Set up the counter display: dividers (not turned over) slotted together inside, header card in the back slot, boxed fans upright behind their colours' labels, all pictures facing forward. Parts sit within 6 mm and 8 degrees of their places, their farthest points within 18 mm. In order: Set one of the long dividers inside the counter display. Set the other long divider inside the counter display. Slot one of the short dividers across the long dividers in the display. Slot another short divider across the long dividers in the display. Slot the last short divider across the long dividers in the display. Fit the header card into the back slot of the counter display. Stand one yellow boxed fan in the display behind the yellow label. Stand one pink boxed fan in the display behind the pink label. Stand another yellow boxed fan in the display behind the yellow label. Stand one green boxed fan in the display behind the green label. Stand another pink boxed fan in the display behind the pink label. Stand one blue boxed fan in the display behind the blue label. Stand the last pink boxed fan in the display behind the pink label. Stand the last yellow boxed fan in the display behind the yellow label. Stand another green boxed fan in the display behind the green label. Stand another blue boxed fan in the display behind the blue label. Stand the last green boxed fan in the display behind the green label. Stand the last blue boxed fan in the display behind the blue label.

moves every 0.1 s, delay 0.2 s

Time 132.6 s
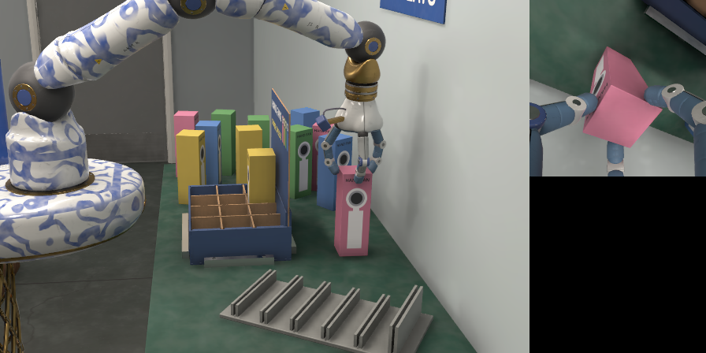C518 R544596567499599511491489599055t500470645i535517646m466517646e469511537

R486465535499512500500
R483470541499515500500m513497497
R481474545500516500500
R481475545500517500500
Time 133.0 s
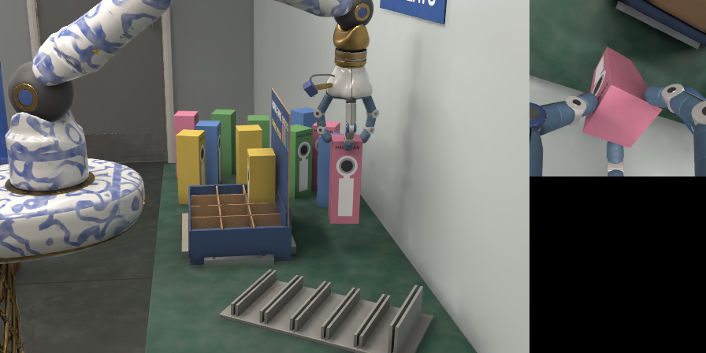C518 R539582578501599510505490599055t500470645i534517646m466516646e465503542

R481477545500517501500
R481478546500517500500
R480479546501517500500
R479480546501518500500i487497497
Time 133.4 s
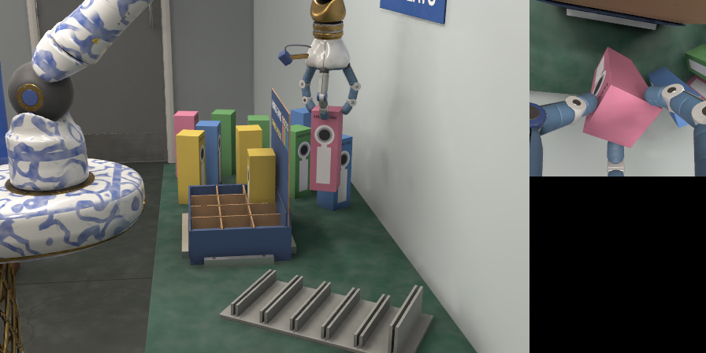C518 R531572598503600509530490595055t500470645i535517646m466517646e459496553

R479482546501518500500
R479484545501518500500
R477487541500518500500
R476491536500518499500
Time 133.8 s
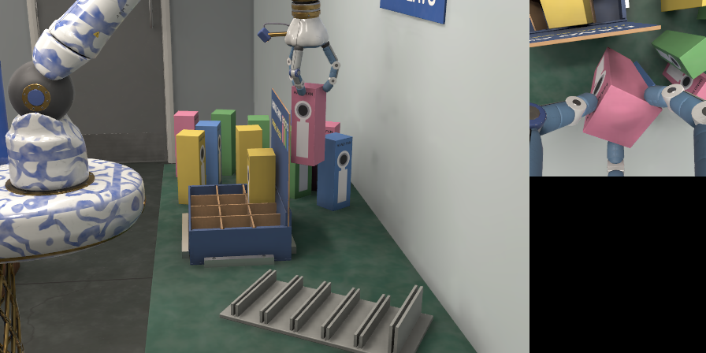C518 R522564618506599509554490584055t500470645i534517646m466517646e454492563

R476493531501519499500
R474496526501519499500i487498497
R472500520501518499500
R470502514500518499500
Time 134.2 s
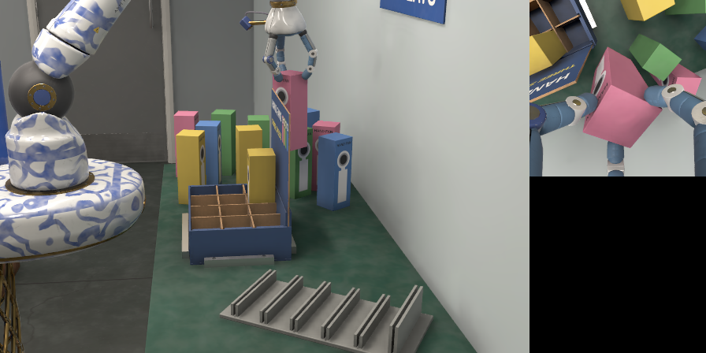C518 R512560633509599507575489565055t500470645i534517646m466517646e448490572

R467504506500518499500e481488500
R464507498500518499500
R464510488499518498500
R466513480498518497500
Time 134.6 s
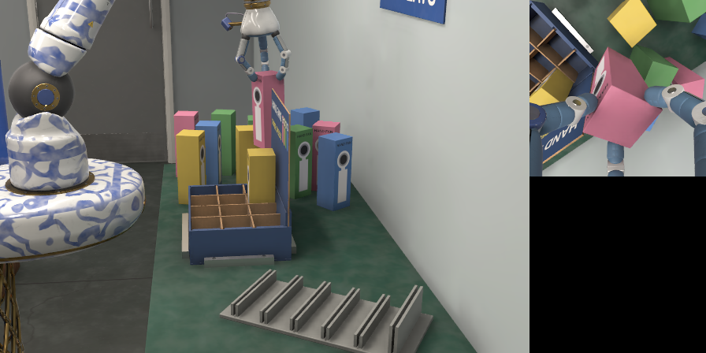C518 R498562638512599504590487543054t500470645i534517646m466517646e440485575

R477518470497517496500
R491522463496515495500
R500524468497510495500
R503522480498505497500
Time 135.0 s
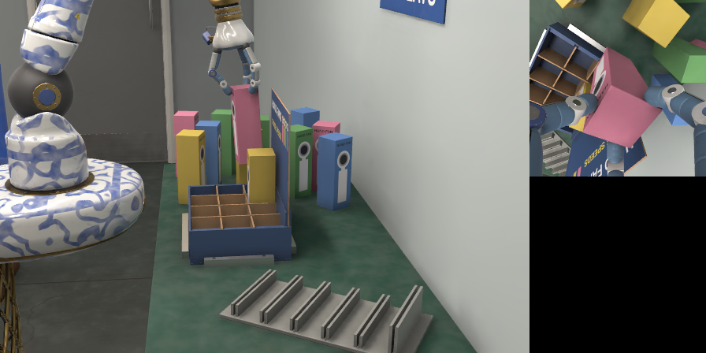C518 R486569628518598497597483519054t500470645i534517646m466517646e428479571

R503514491499502499500
R501505497
R500500499
hold
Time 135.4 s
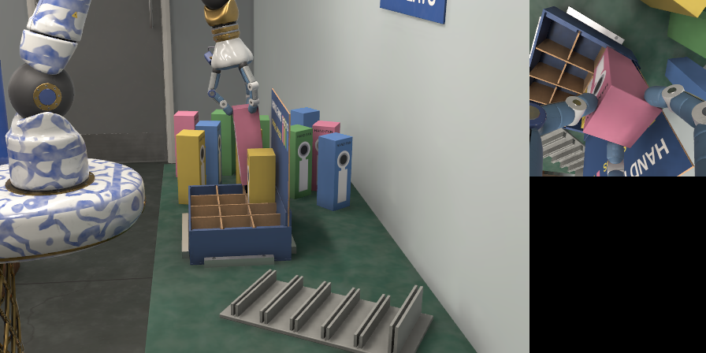C518 R487577621521597493597480512054t500470645i534517646m466517646e427478570

hold
Rt500502500
R502500499499501499500
R507501496m514497497
R509502495499500499500t500503499
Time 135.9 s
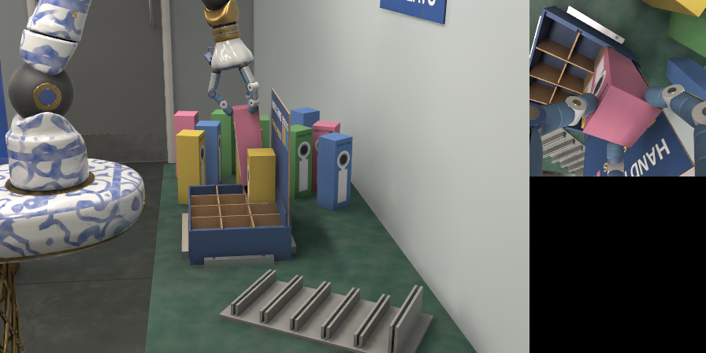C518 R487577620521597493597480512055t500470645i534517646m466517646e427478570

R506503496
R502504498
R501504499
R499503500
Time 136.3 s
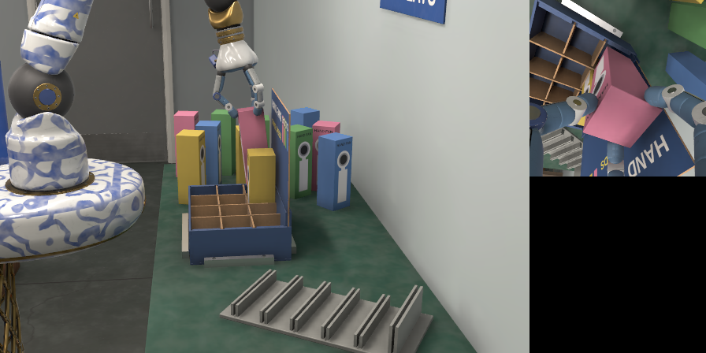C518 R490578619522597492597479512054t500470645i534517646m466517646e428479570

R496501500
R495500501
R497500503
R500502502500500501500
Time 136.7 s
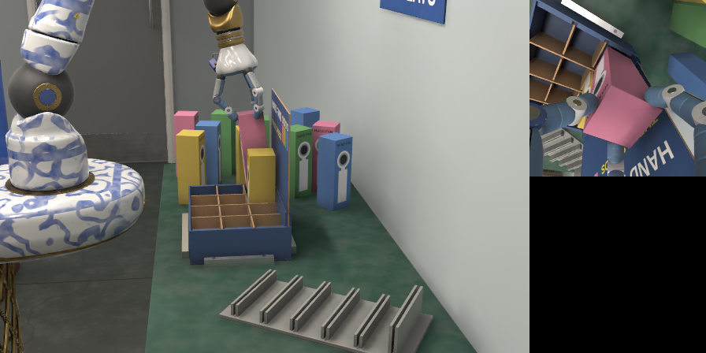C518 R490580619522597492597479512054t500470645i534517646m466517646e429479570

R505506499501500503500
R509512496502500505500
R513519494503500507500
R513524493503500507500
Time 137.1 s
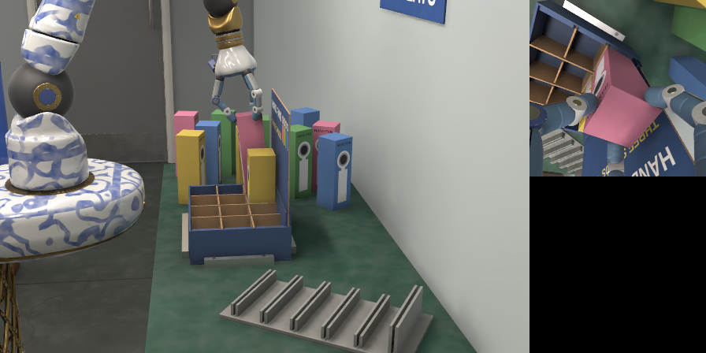C518 R490581619521598492597480512054t500470645i534517646m466517646e430479571

R508526495503500504500m514498496
R503524498
R500517499
R500510500500500500500m514497497
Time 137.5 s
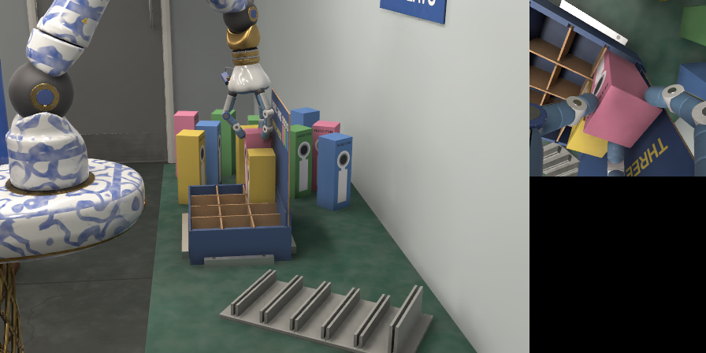C518 R494591617511599496599489511054t500470645i534517646m466517646e439484571

hold
hold
hold
R500500501t500501500i492498499m508498499
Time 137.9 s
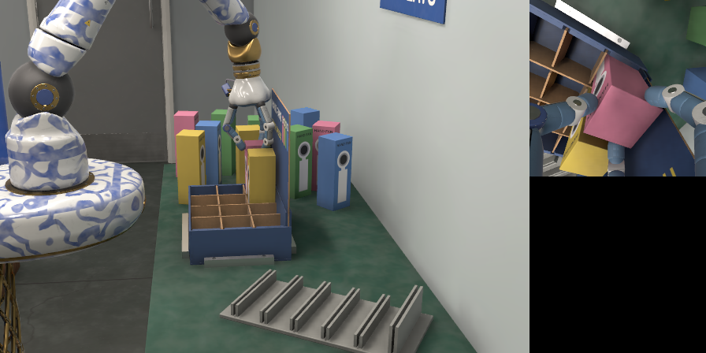C518 R495597617511599496599489511055t500470645i535517646m466517646e441485573

R500500502t500501500i499500500m501500500
R500499502t500499500i501500500m499500500
R500498501t500498500i501501500m499501500
R500498501t500497500i501501500m499501500
Rt500497500i502502500m499502500
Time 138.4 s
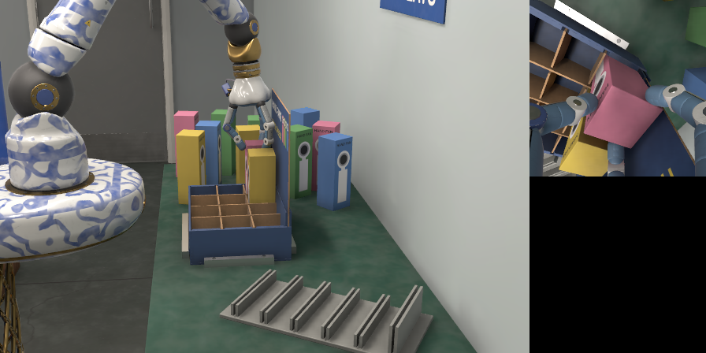C518 R495597617511599496599489511057t500470645i536518646m465518647e441486573

Rt500490501i505504500m495504500
Rt500489501i504504500m495505500
R500499500t500495501i499501500m498504500
R500490500t500493500i502503500m494506499
